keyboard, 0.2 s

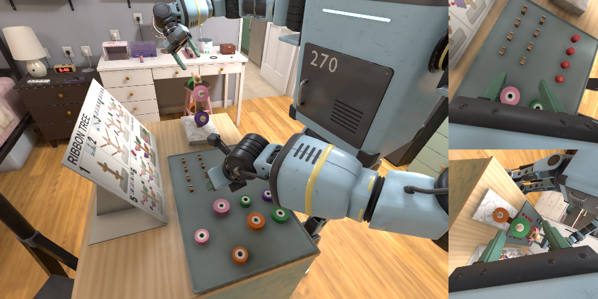R -129 268 910, 55 68 -49, 74 -67 -9, 72. L 6 449 417, -26 85 46, 85 -3 53, 63. Base. Camera 530, 2 62 78, 100 -4 0

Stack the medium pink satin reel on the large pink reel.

L> d5 f2 s29 k3
